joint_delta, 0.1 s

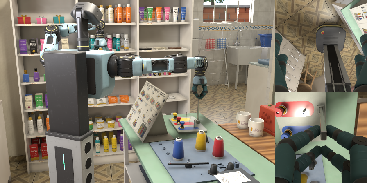R joints 92 58 -98 54 93 -84 55, 546 -509 200, 1 -2 -100, 51 -86 2, 2, tips 19 -6 131, 19 12 131, -19 5 130, -19 -5 130. L joints 129 34 -107 89 -59 97 -38, 472 146 418, 0 0 -100, 0 -100 0, 112, tips 19 66 131, 19 -66 131, -19 -66 131, -19 66 131. Torso joints 734. Base. Camera -1237 -873 672, 89 39 -24, 40 -92 -1

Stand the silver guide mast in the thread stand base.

R494502500503500507501498t500514493i500477489m500484491r500516491 B500500500
